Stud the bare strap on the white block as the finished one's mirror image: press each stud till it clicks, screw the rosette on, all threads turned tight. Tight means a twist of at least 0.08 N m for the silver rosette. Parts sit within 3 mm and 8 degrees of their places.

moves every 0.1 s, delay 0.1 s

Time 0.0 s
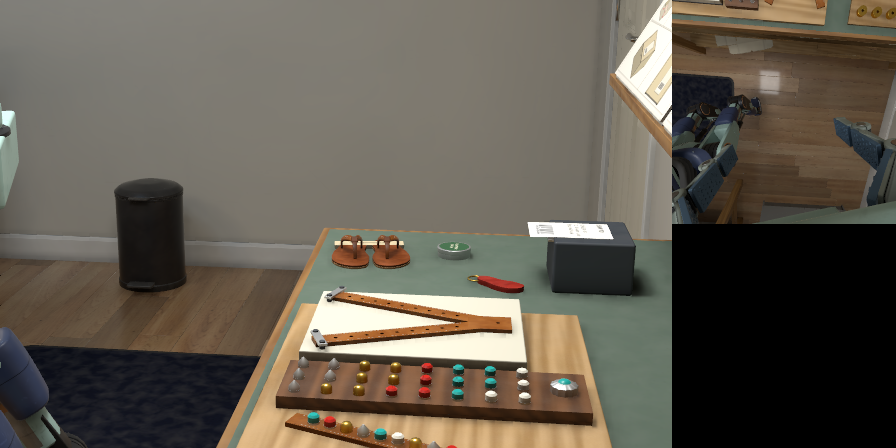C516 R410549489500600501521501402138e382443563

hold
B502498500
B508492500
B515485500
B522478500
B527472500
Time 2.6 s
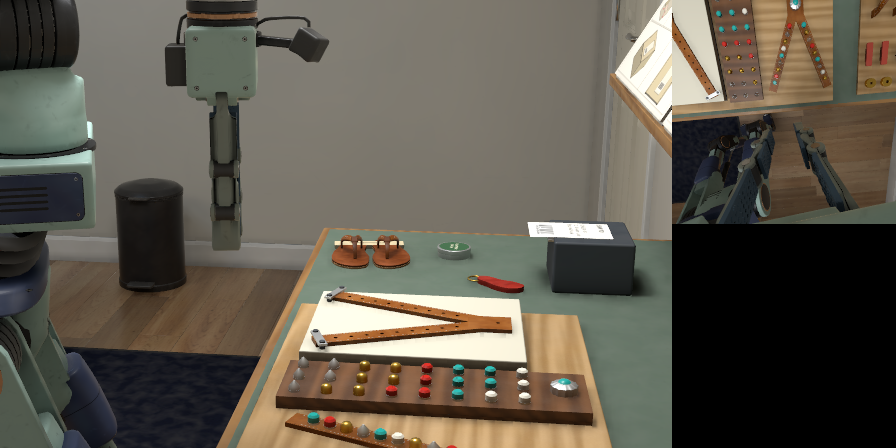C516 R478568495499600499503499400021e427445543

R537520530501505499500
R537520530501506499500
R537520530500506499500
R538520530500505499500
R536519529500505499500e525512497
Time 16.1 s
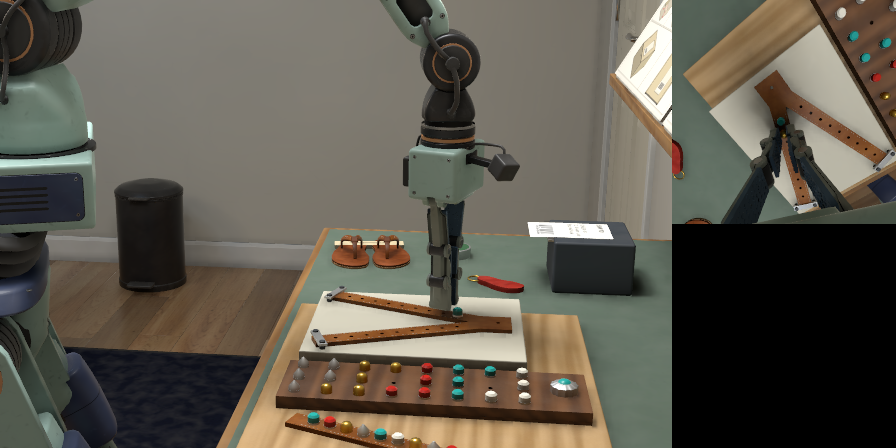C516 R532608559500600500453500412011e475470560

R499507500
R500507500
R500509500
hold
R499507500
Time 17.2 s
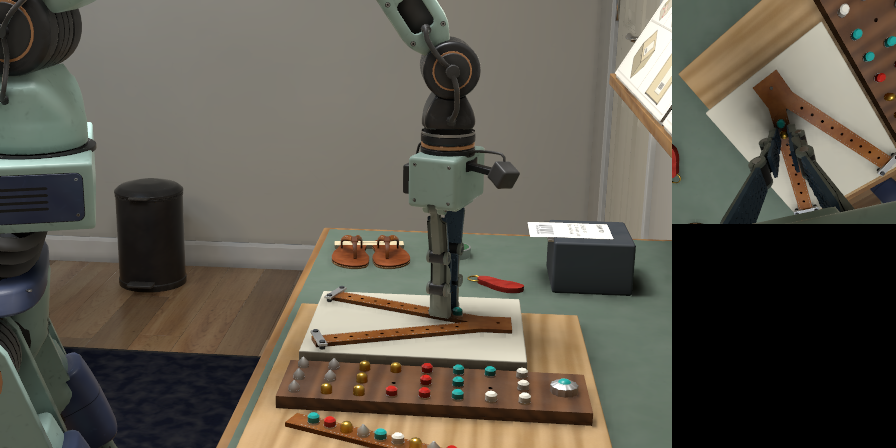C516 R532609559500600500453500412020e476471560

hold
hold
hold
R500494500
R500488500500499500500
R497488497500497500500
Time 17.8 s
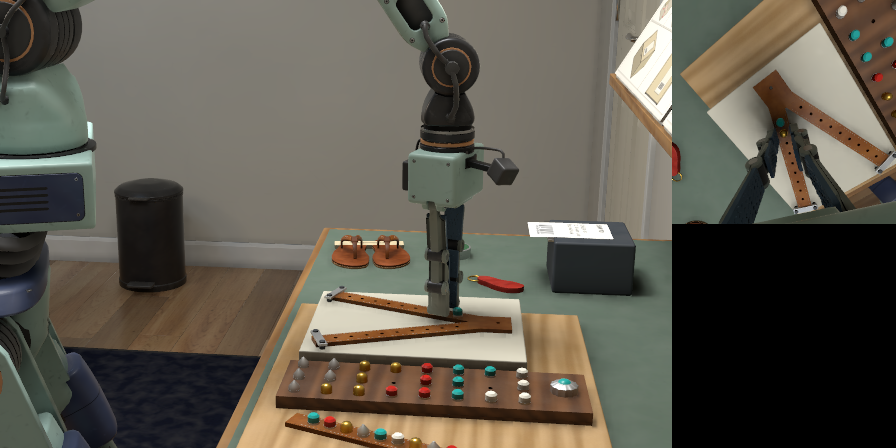C516 R532606558500600500453500411020e475469560

R492492491500495500500
R481496480500493500500
R470499471500493500500
R465500466500493500500
R466500466500493500500
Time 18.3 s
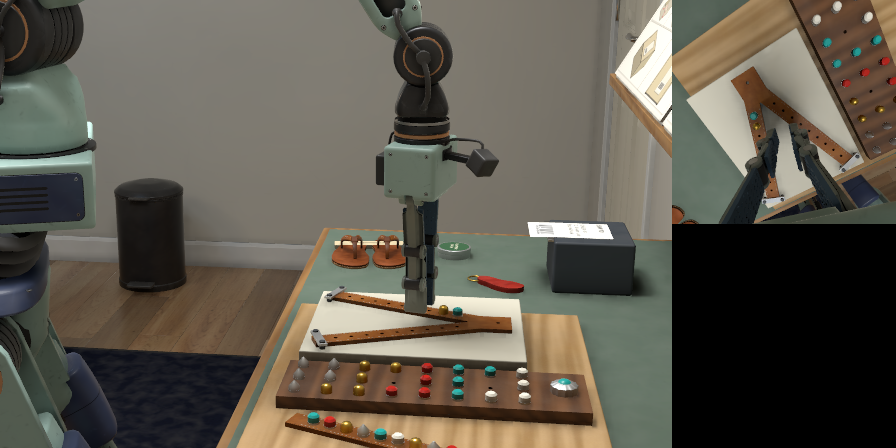C516 R520604547500600500464500407020e467463553

R466500465499493501500
R465500465499493501500
R465500466500493501500
R465500465500494500500
R466500466500494500500
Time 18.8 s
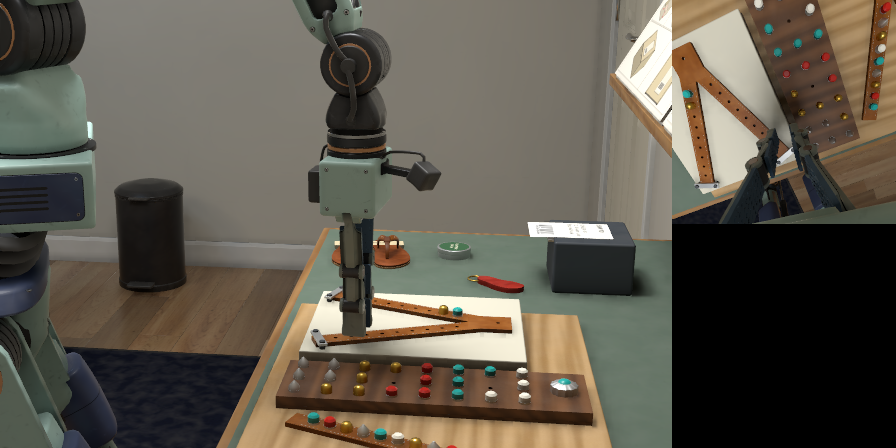C516 R502604528501600500477500403020e457459541

R467501467500493501500
R474505474499493501500
R483509483499494501500
R491507492500496501500
hold
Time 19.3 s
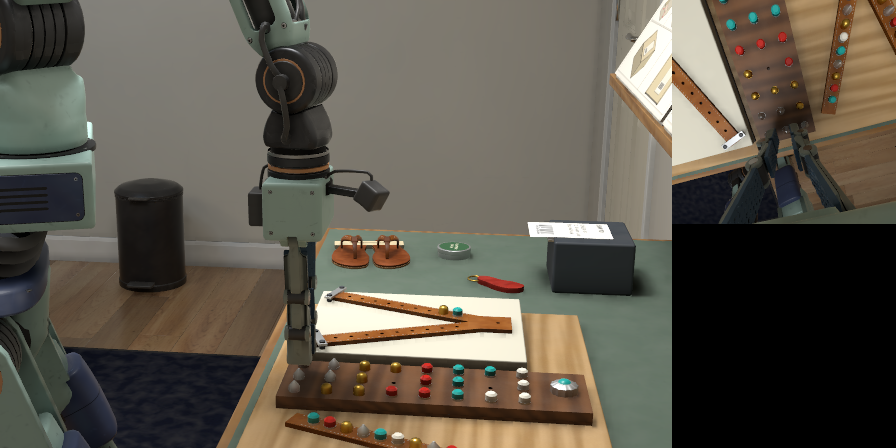C516 R489607516500600500488500401020e451459533

hold
R500500500
R500501500
R500506500
R500512500
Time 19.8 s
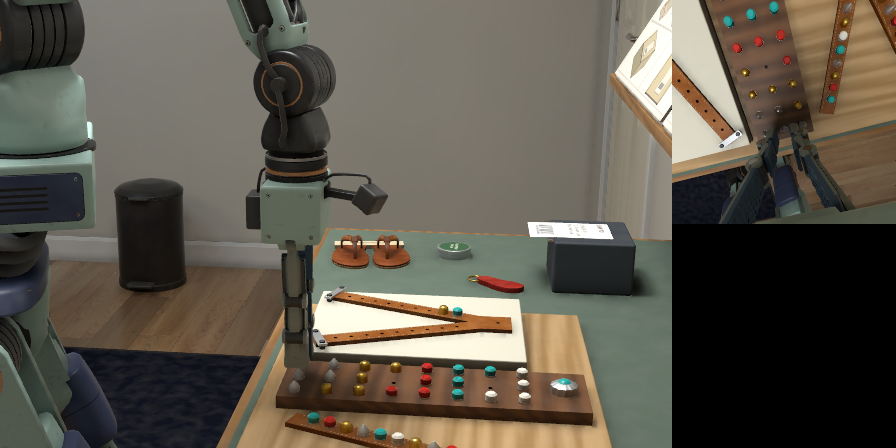C516 R489608516500600500488500401020e452460533

R500511500
R500507500
hold
hold
hold
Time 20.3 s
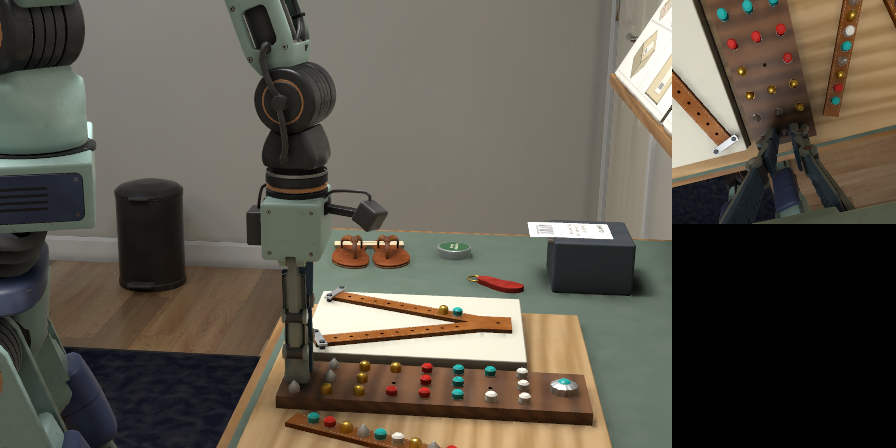C516 R489611516500600500488500401020e454462532

R500500500500500500480
hold
hold
hold
hold
R499505500500500500500
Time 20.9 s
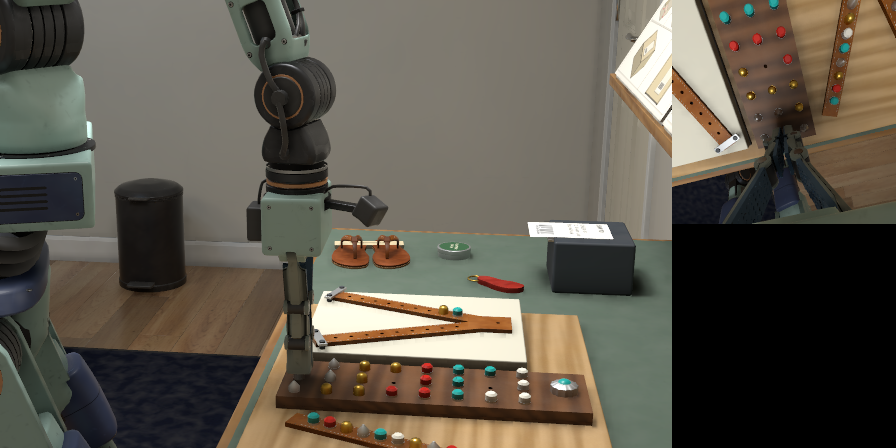C516 R490610516500600500488500401000e453461532

hold
hold
R499502500
R499499500500500500514
hold
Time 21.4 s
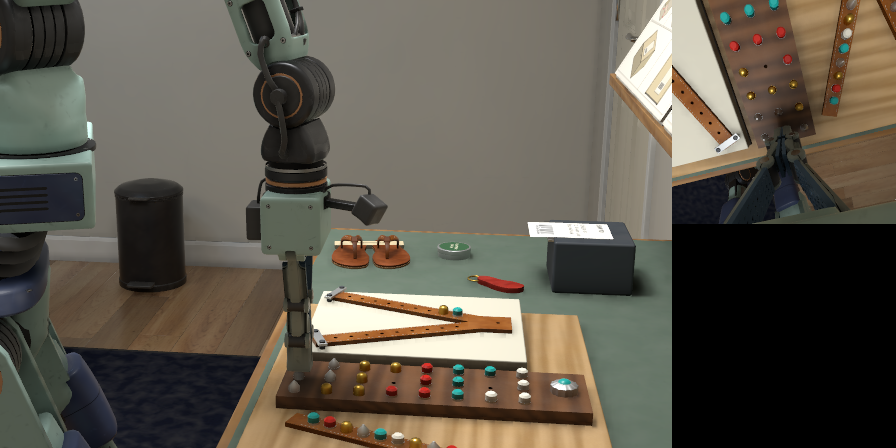C516 R489609516500600500488500401003e453461532

hold
hold
hold
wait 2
R500503500
R500505500
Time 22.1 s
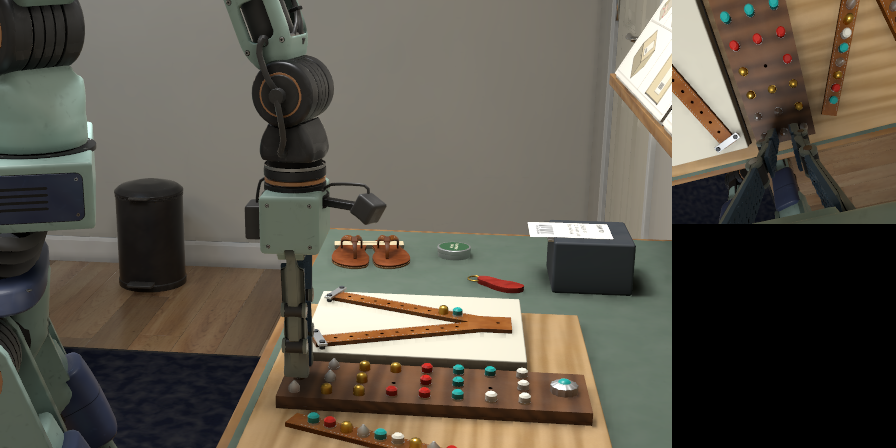C516 R489610516500600500488500401020e453461532

R501504500
R500503500
hold
R500502500
R500502500
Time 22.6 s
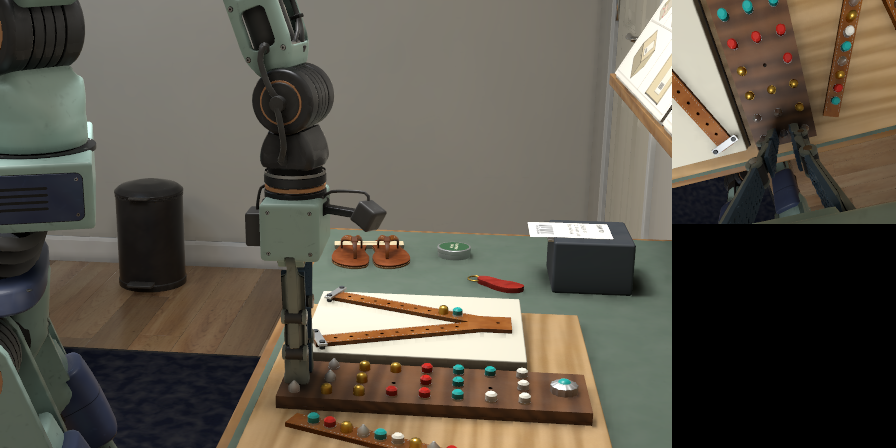C516 R489611516500600500488500401020e454462532

R500502500
R500500500
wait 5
R500500500500500500480
hold
hold
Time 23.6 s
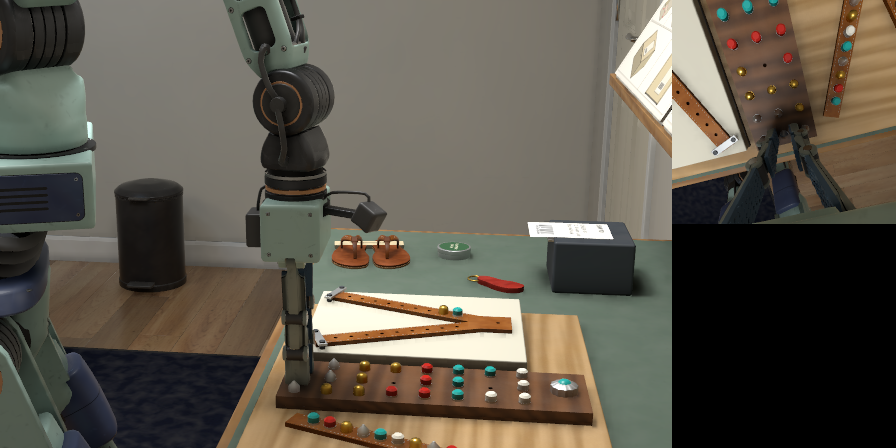C516 R489611516500600500488500401014e454462532

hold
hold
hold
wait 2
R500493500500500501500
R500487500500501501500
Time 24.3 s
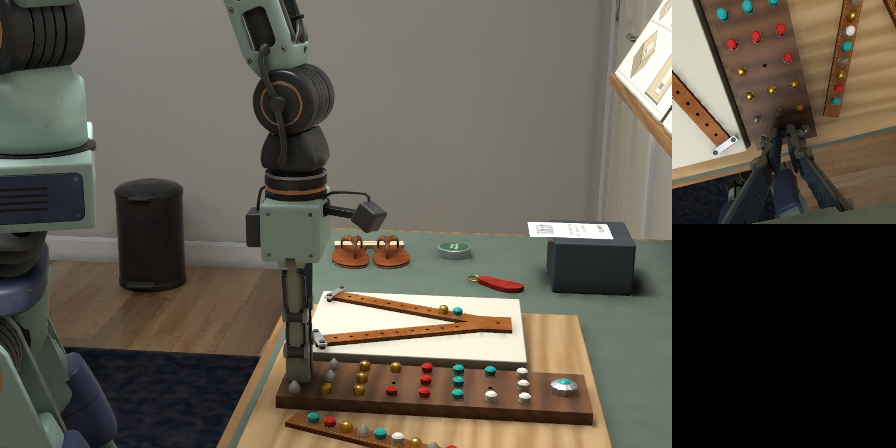C516 R489611516500600500488500401011e454461532

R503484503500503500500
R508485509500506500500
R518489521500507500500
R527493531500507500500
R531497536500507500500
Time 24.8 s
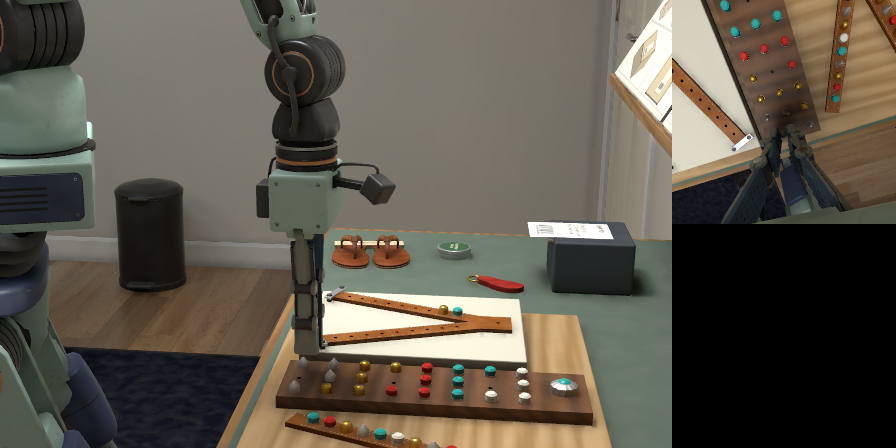C516 R493604520500600500481500402012e453458538

R532499536501506500500
R532500536501506500500
R531500536501507499500
R531500536500507499500
R531500536500507499500
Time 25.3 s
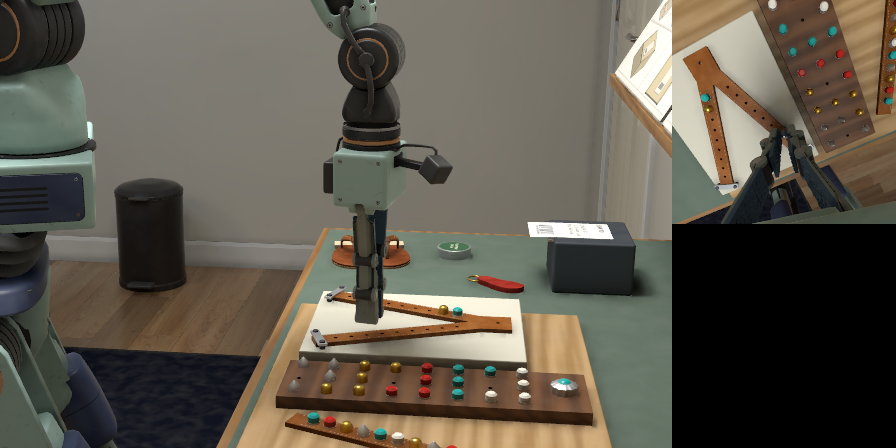C516 R512603542499600500467500406011e464461552

R532500537500507500500
R530501535501507500500
R524502527501507499500
R516503518500506499500
R508502509500503499500
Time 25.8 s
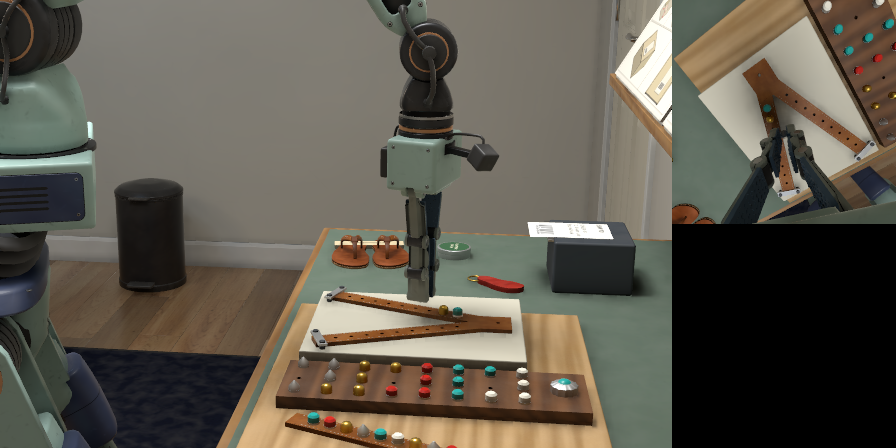C516 R527604559499600500455500411011e472466562

hold
hold
R500499500
hold
hold
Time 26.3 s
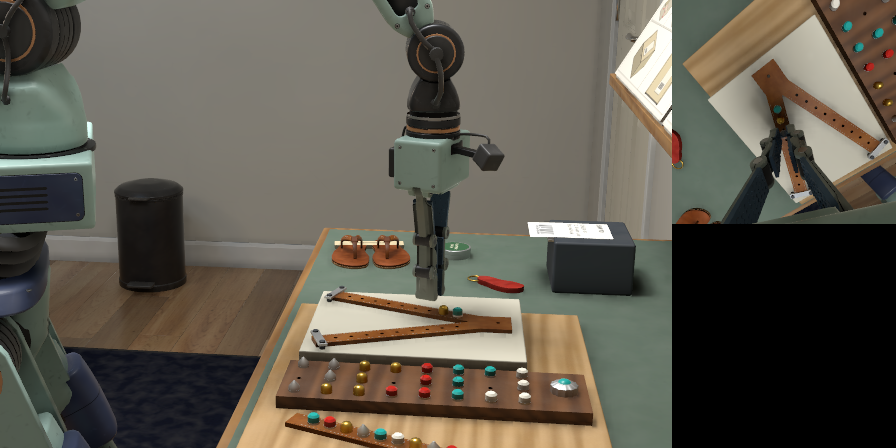C516 R528604560500600500453500412011e472466563

R500505500500501500500
R500510500
R500510500
R500507500
R500507500
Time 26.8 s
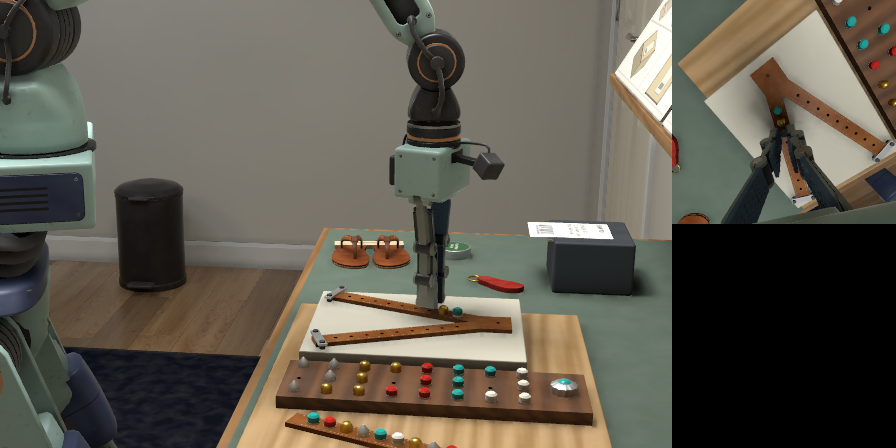C516 R528608561500600500453500412011e474468563

R500507500
R500507500
R500510500
hold
hold
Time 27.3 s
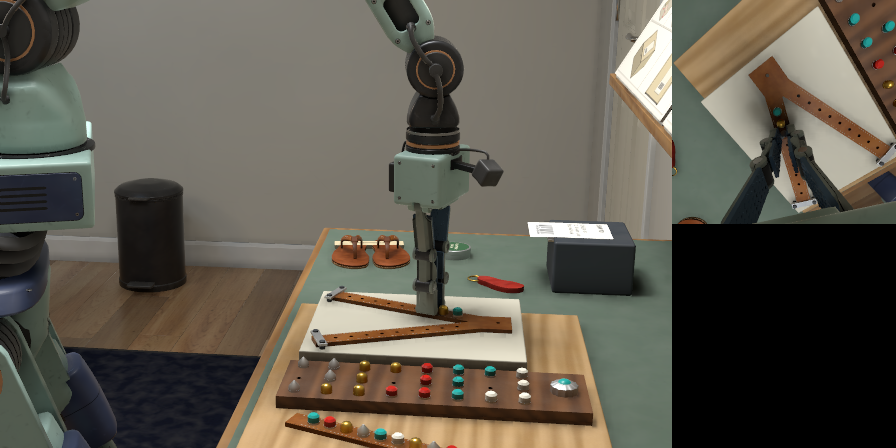C516 R528609561500600500453500412011e475469563

R500504500
R500500500500500500510
R500499500500500500509
hold
hold
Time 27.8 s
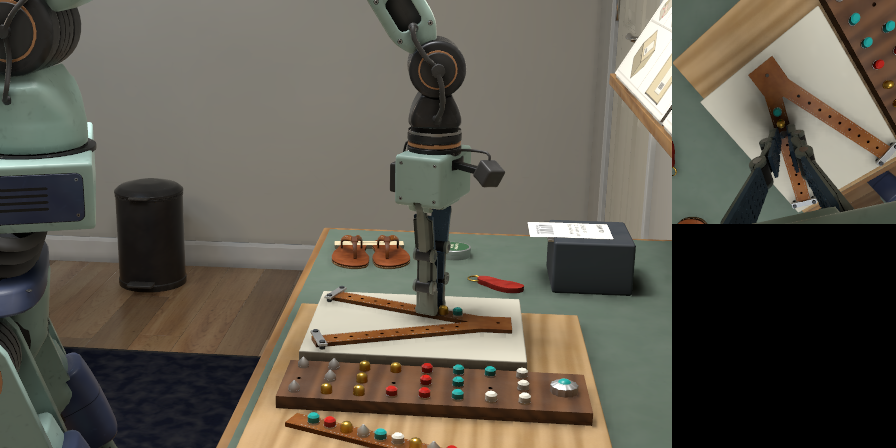C516 R528609561500600500453500412020e475469563

hold
hold
R500494500
R500489500500499500500
R499488496500496500500
R498492488500492500500
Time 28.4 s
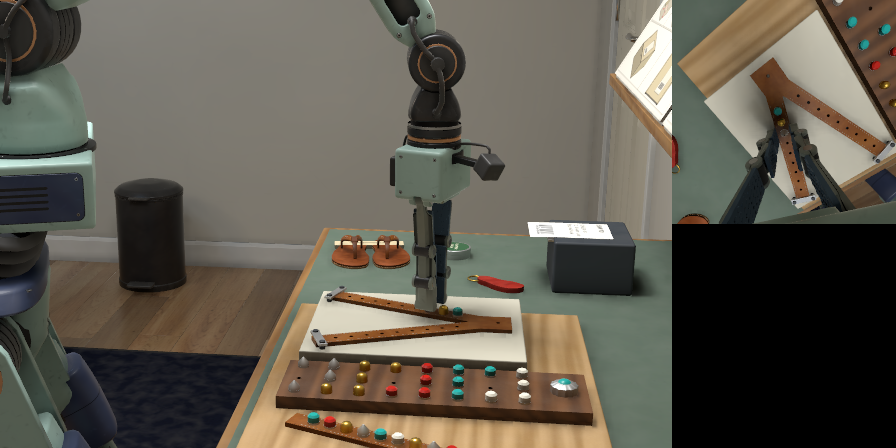C516 R528606560500600500454500411020e473467562

R497496471500490500500
R496499455500490500500
R495500449500491500500
R495500447500491501500e493505465
R495500448500490501500
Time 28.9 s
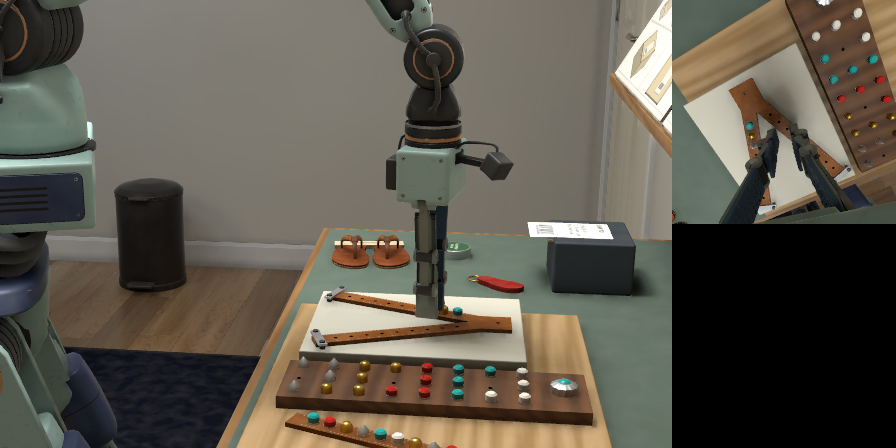C516 R526604540500600500470500405020e470467548

R495501450500490500500
R496507462499491500500
R497512475499492500500
R499510488500495500500
R500503496500498499500
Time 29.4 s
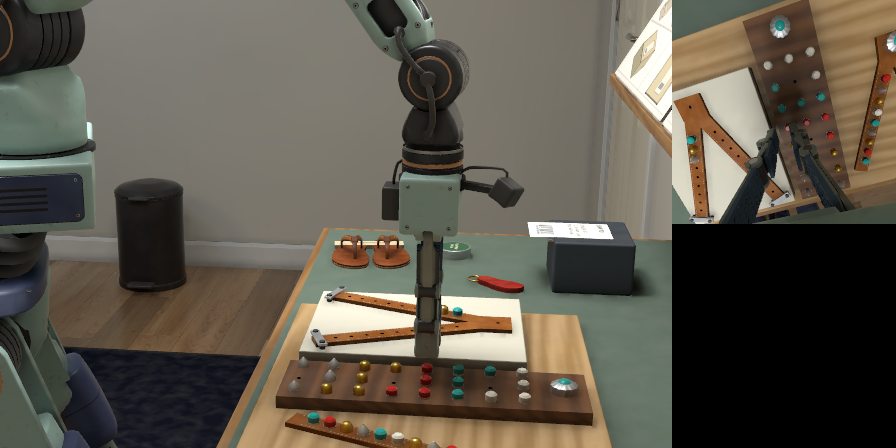C516 R524607521499600500486500401020e468471537

hold
R500500501499500500500
hold
hold
R500505500
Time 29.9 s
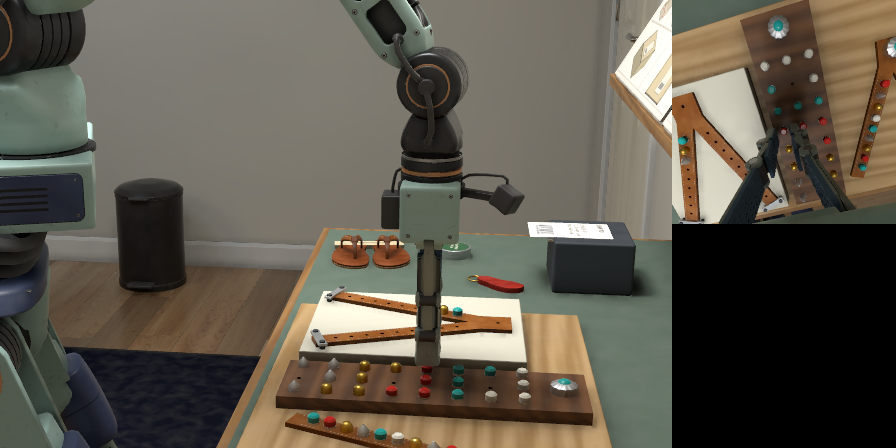C516 R524608520500600500487500401020e468472536

R500509500
R500510500
R500506500
R500503500
hold
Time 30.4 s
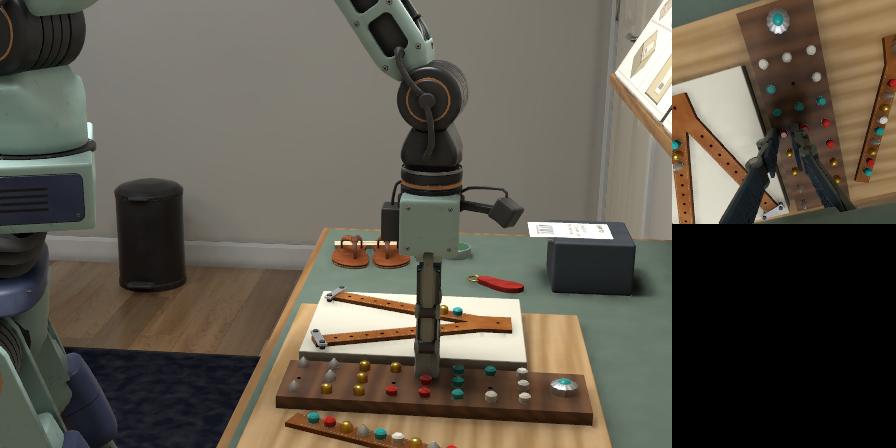C516 R524611520500600500487500401020e470474536

hold
R500500500500500500480
hold
hold
hold
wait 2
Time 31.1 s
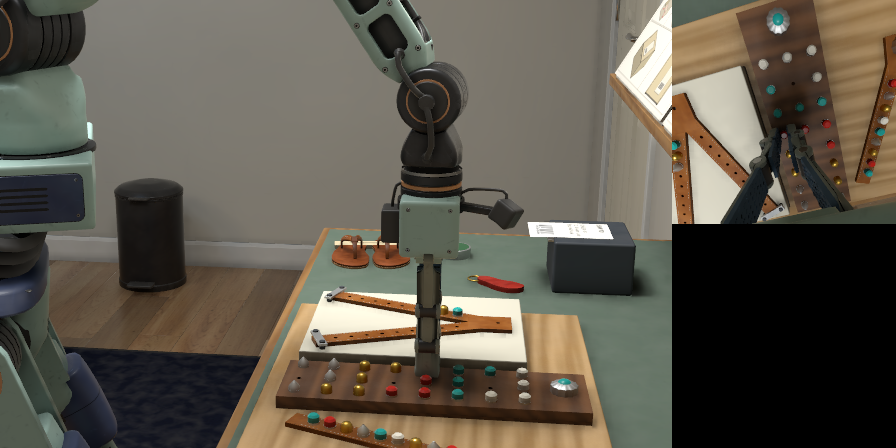C516 R524612520500600500487500401011e470474536

hold
hold
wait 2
R500493500
R500486501
R500483505500503500500
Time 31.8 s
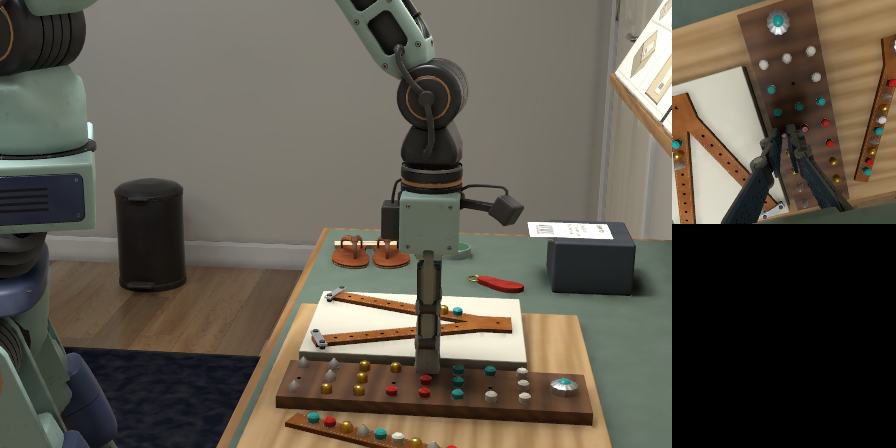C516 R524609520500600500487500401011e469472537

R500485511500507500500
R500489524500508500500
R500492536501508500500
R500496541500508501500
R500499543500508501500
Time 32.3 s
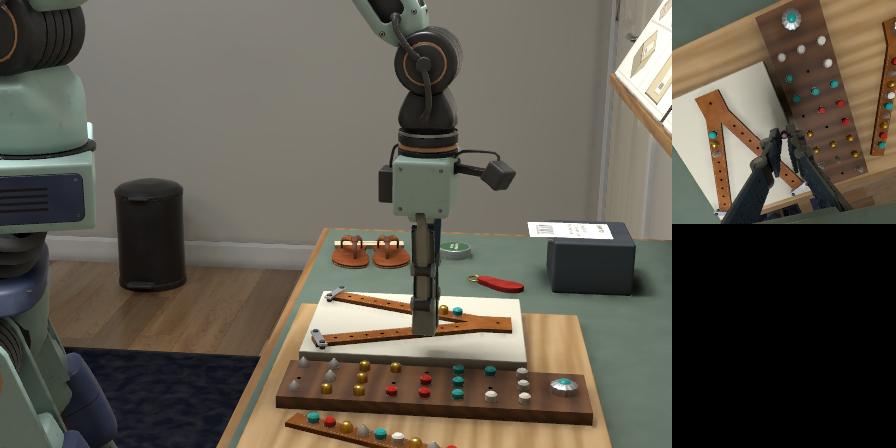C516 R524603534500600500474500404011e468466546

R500500542500508500500
R500500542501508500500
R500500542501508500500
R500500541501508500500
R500501533500508500500
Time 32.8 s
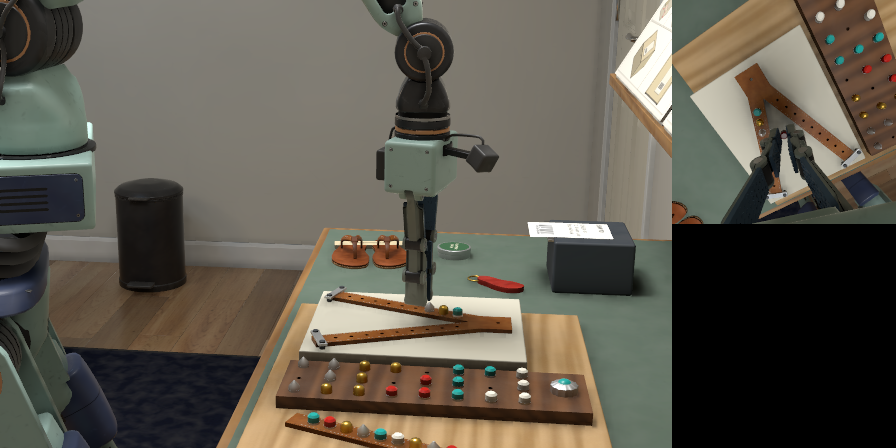C516 R524603555499600500461500408011e469464557

R500503523500507500500
R500503512501504500500
hold
hold
hold
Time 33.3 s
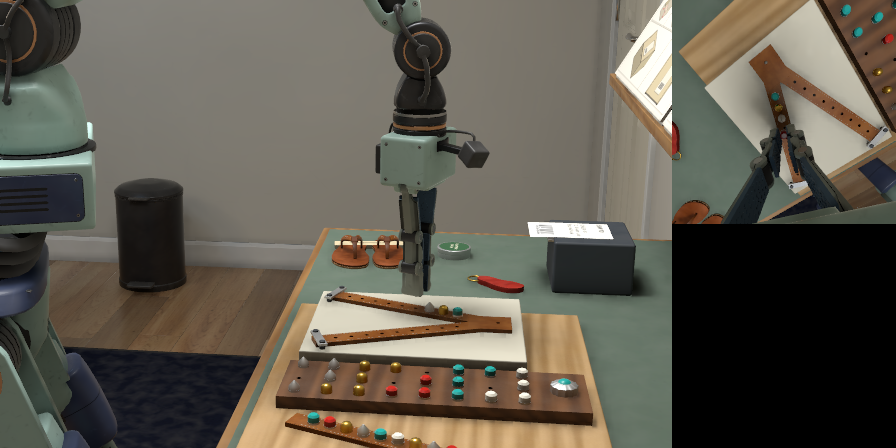C516 R524604563499600501453500412011e470464564

R500505500
R500510499
R500510499499500499500
R500507500
R499507500500500500500
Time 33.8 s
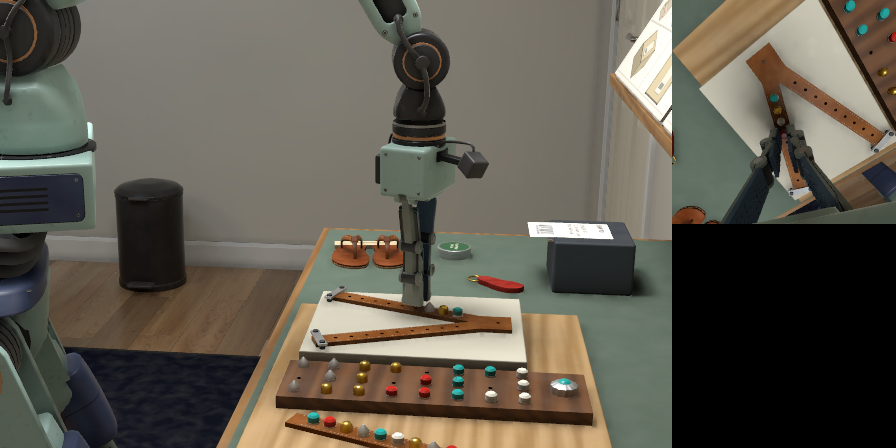C516 R524608563500600500453500412011e472466564

R500507500
R500507500
R500509500
hold
hold
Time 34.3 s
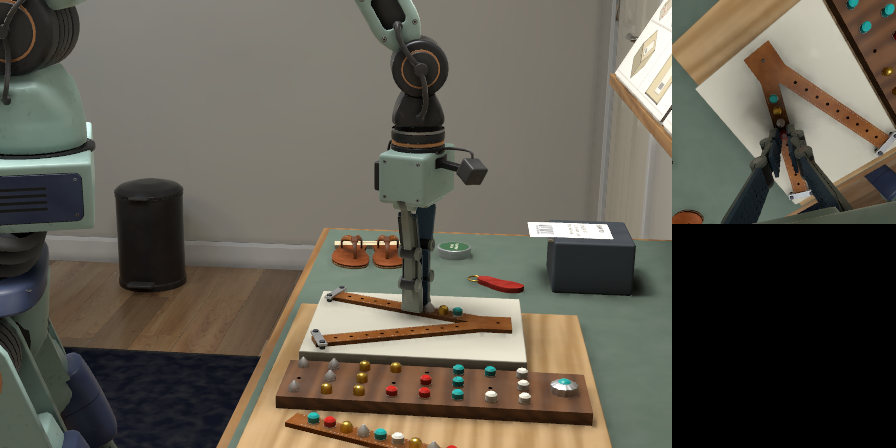C516 R524609563500600500453500412011e473467564

R500503500
R500500500500500500510
R500499500500500500509
hold
hold
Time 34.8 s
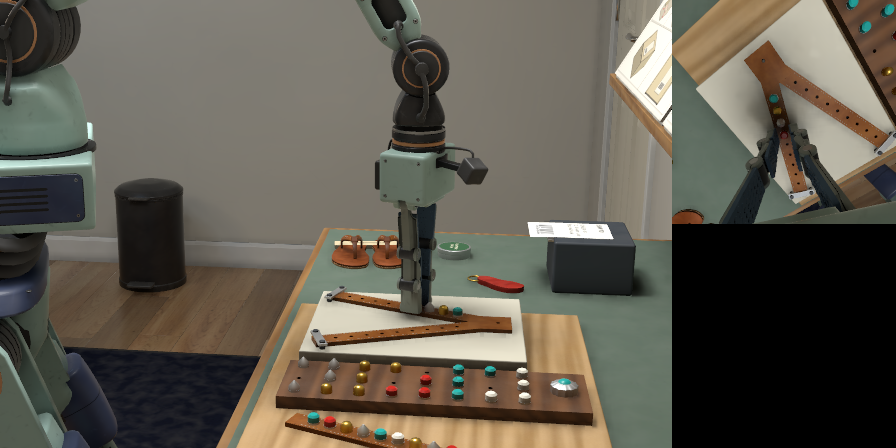C516 R524609563500600500453500412020e473467564

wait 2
R500494501
R499489500
R498488496500497500500
R496492488500493500500
R491496472500492500500
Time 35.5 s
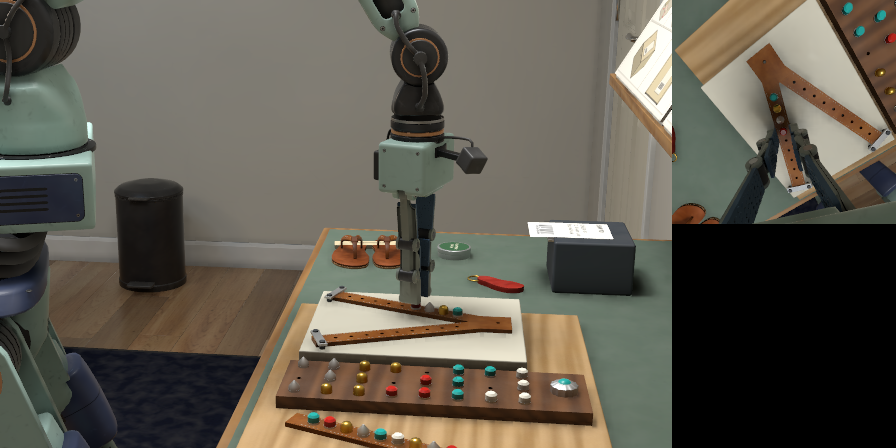C516 R523605562500600500456500410020e470464563

R485499458500492500500e491496471
R482500452500492501500e489497467
R482500451500492500500
R482500452500492500500
R482500450499492500500
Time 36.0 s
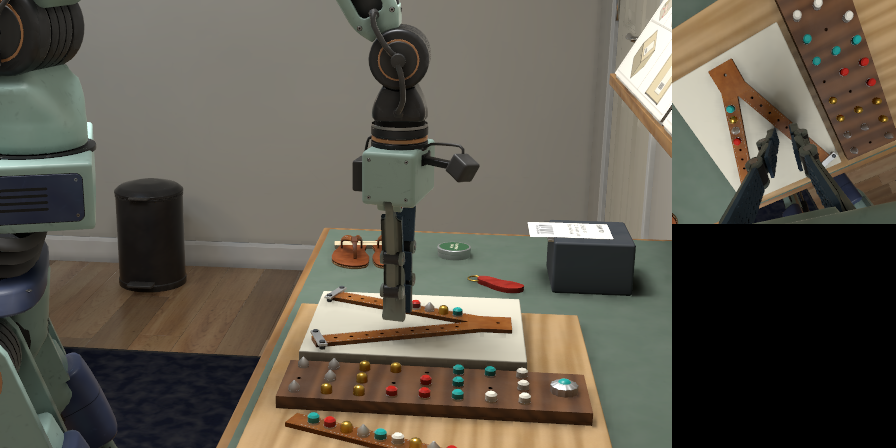C516 R515604539500600500470500405020e464462546

R483500451499492500500
R483501454499492501500
R486505463500492501500
R491509476500493500500
R496507489499495500500
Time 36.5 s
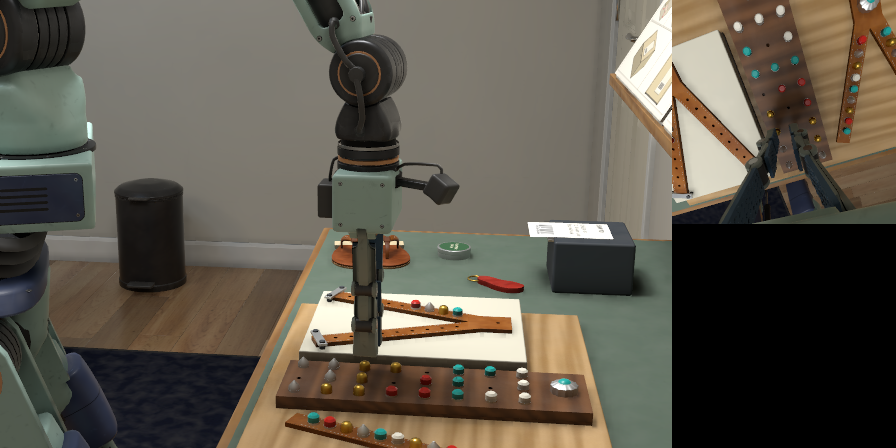C516 R507605517500600500484500401020e459464535

hold
R500500500
hold
R500501500
R501506500
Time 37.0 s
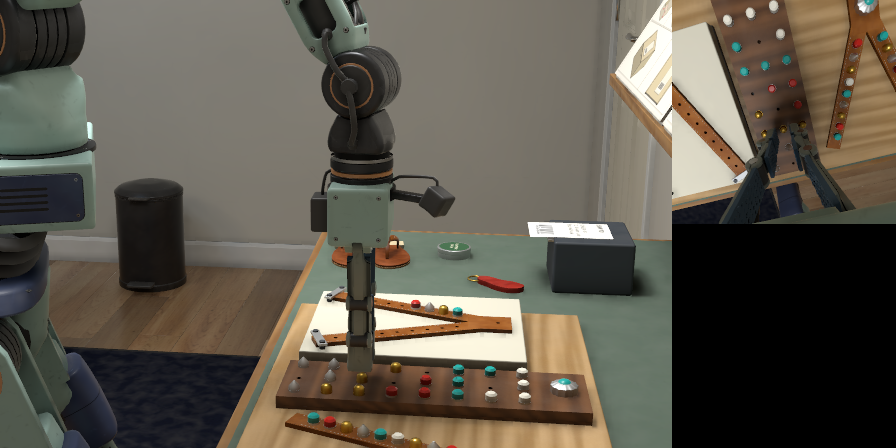C516 R506607514500600500488500401020e459465533

R501511500
R500511500
R500507500
R500503500
hold
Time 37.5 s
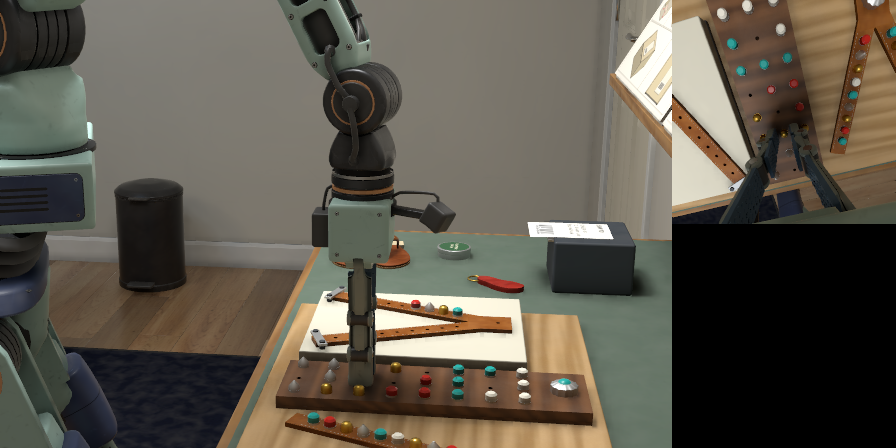C516 R506611514500600500488500401020e461467532

R500500500500500500480
hold
R500500500
hold
hold
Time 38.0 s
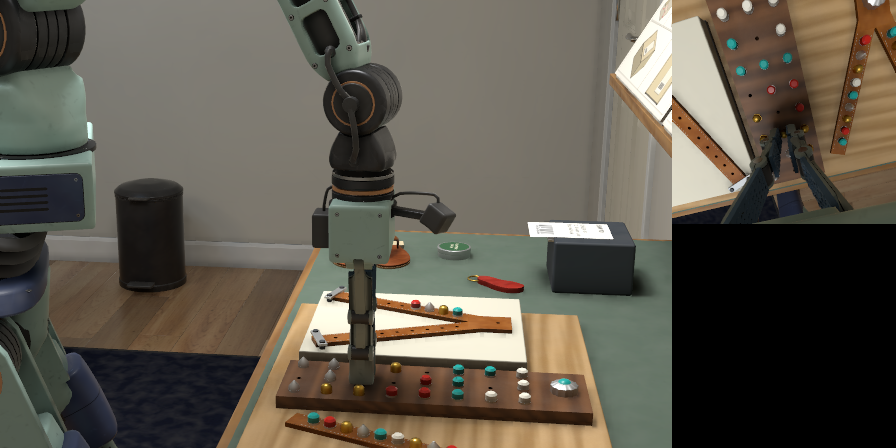C516 R506611514500600500488500401011e461467532

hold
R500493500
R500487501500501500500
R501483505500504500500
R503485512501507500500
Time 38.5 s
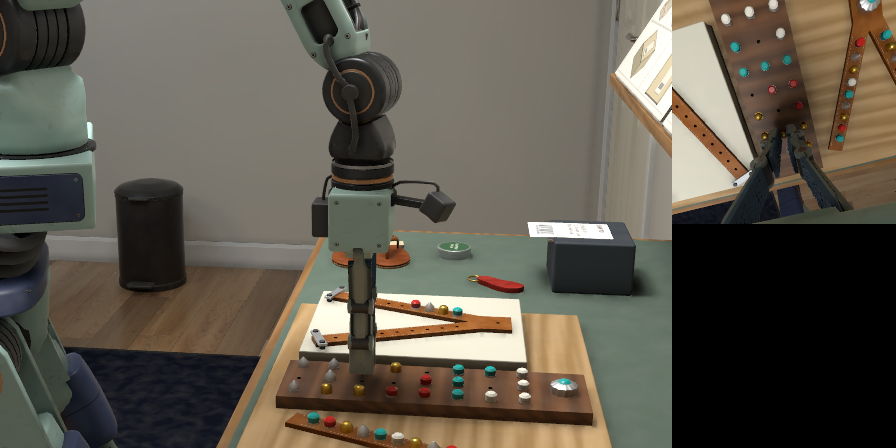C516 R506607515500600500485500401011e459464534

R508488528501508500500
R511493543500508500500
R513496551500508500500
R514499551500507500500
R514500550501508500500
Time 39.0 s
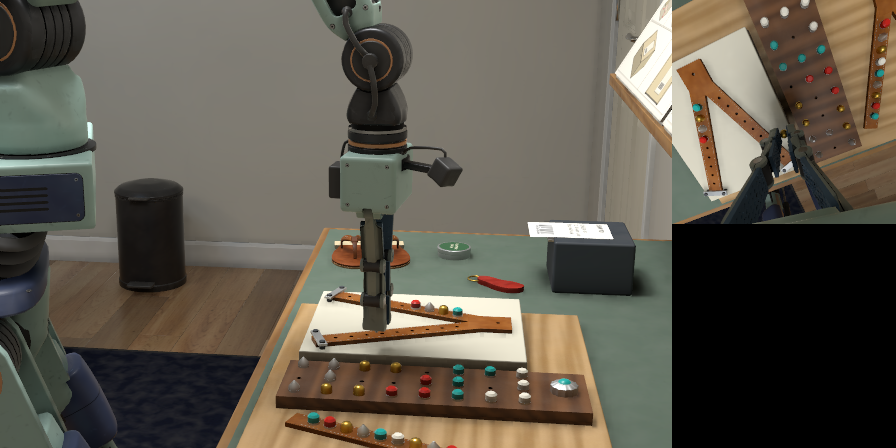C516 R512603537500600500471500404012e463461548

R514500550501508500500
R514500551501508500500
R513500550500508500500
R510502538500508500500
R506503524501507500500
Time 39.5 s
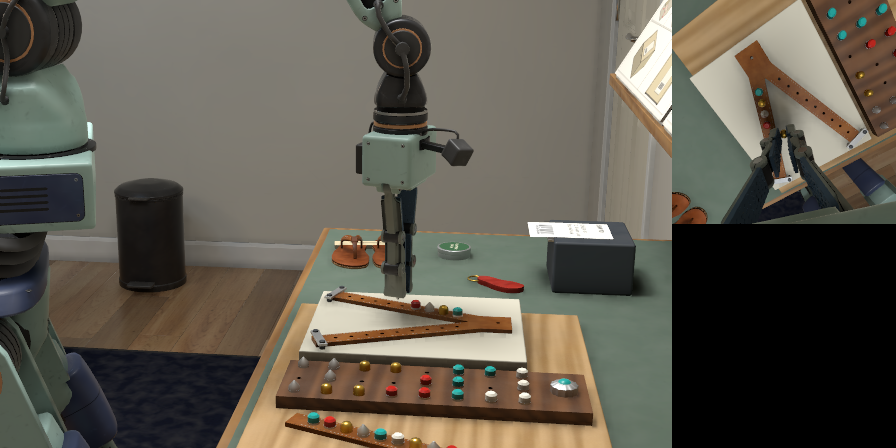C516 R519603562500600499456499410011e468462564

R503502511501504499500
R501500503
hold
hold
R500506500
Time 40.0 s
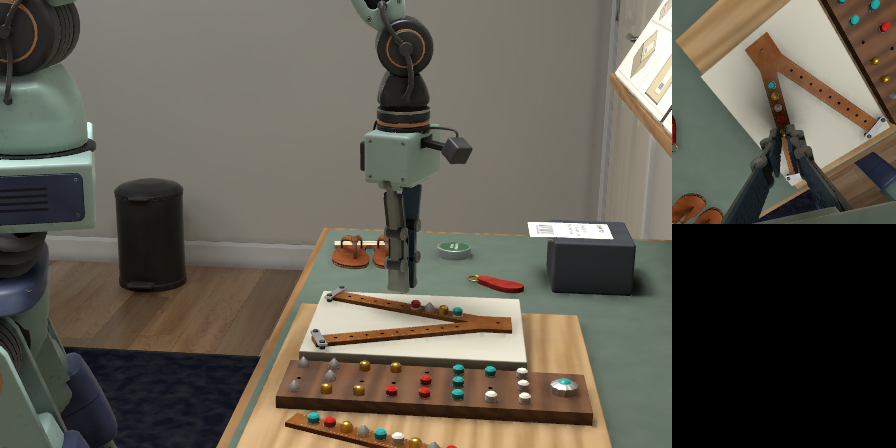C516 R520603565500600500453500412011e468462565

R500510500500501501500
R501510500
R500507500500500500500
R499507500
R500507500
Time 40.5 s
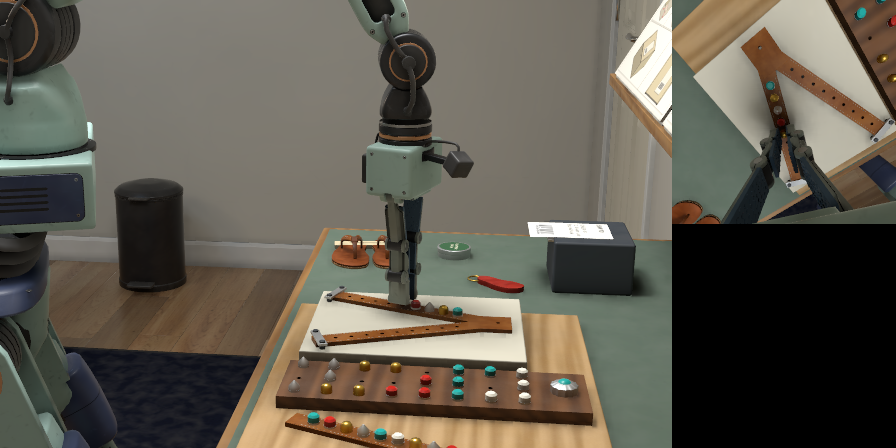C516 R520608565500600500453500412011e471465565

R500507500
R500509500
R500509500
hold
hold
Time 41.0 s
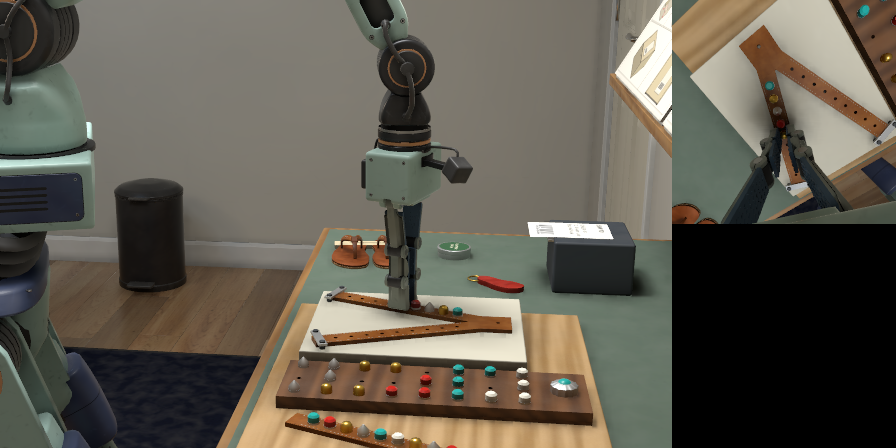C516 R520609565500600500453500412011e472465565

R500503500
R500500500500500500510
R500499500500500500509
hold
hold
hold
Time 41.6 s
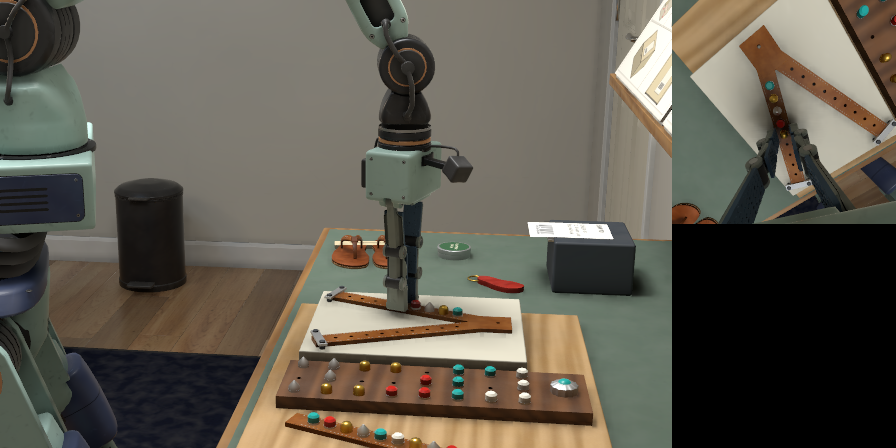C516 R520609565500600500453500412020e471465566

hold
R500494500e497496496
R500489499
R501489495500497500500
R504492490500493500500
R512496474500492500500
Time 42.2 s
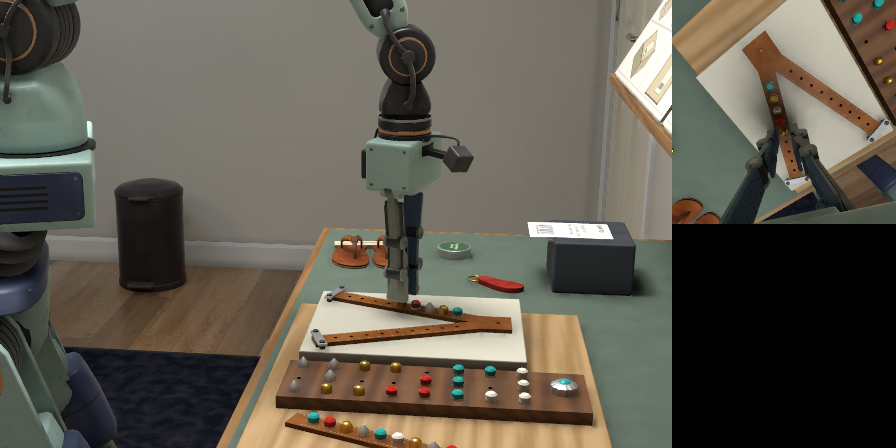C516 R520605564500600500456500410020e469463563

R518499460500492500500
R521501453500492501500
R521500453500492500500
R521500452500492500500
R520500453499492500500
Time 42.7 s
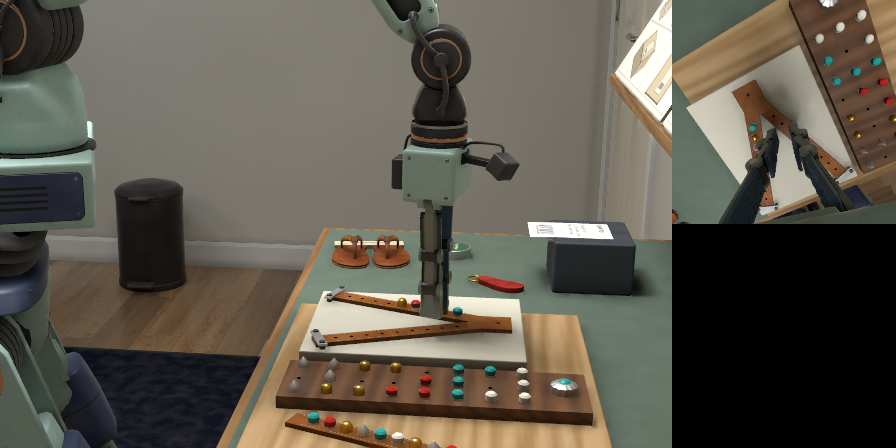C516 R530604542499600500470500405020e472470548

R521500453499492499500
R520501456500492499500
R515507465500492500500
R510512476499493500500
R505509489499496499500
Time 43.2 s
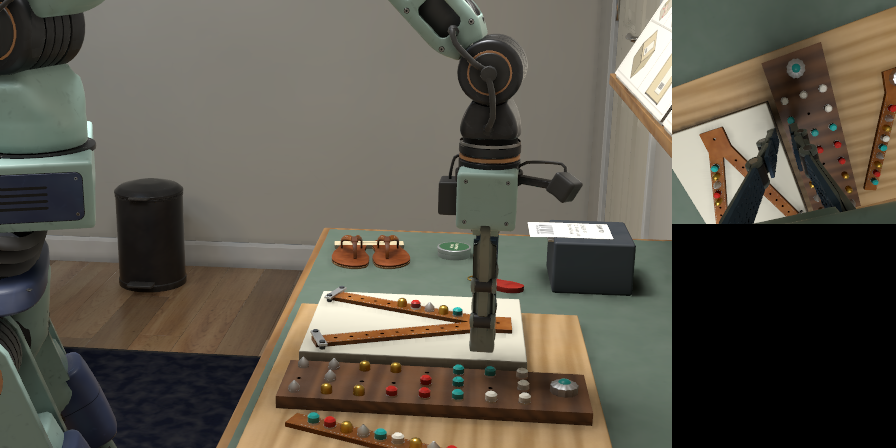C516 R540606519499600501485501401020e476481536

hold
hold
hold
R500505500
R500510500
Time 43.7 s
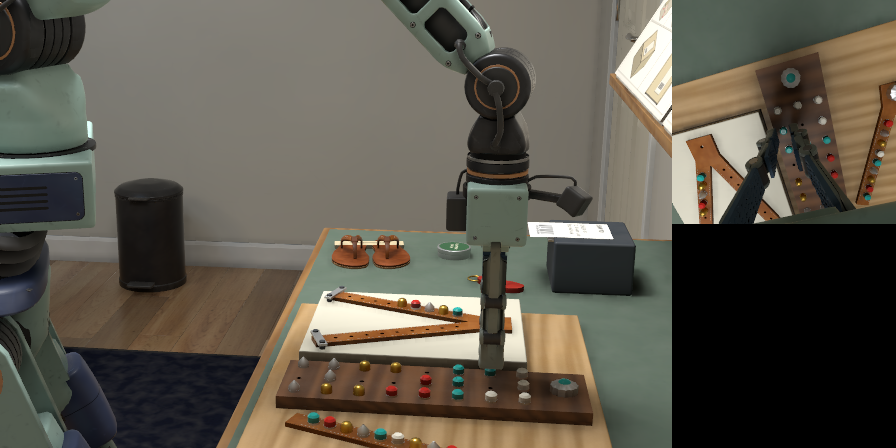C516 R541608518500600500487500401020e476481536

R500510501500499500500
R500506500
R500503500500500500500
hold
hold
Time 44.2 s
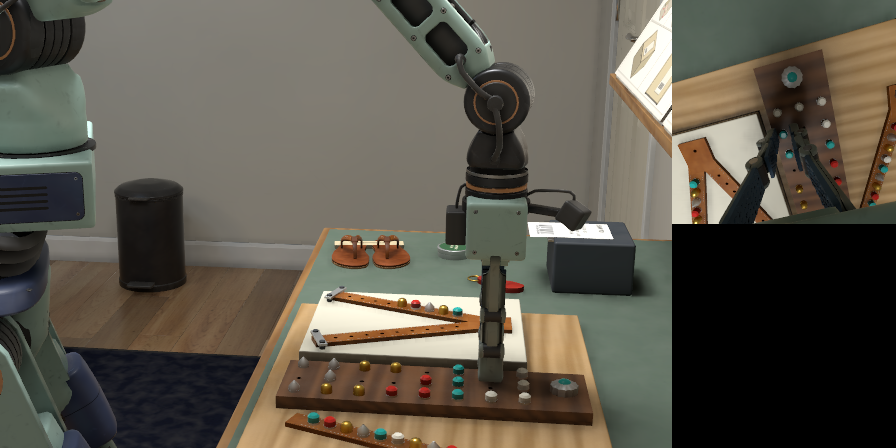C516 R541611518500600500488500401020e477483536

R500500500500500500480
hold
hold
hold
hold
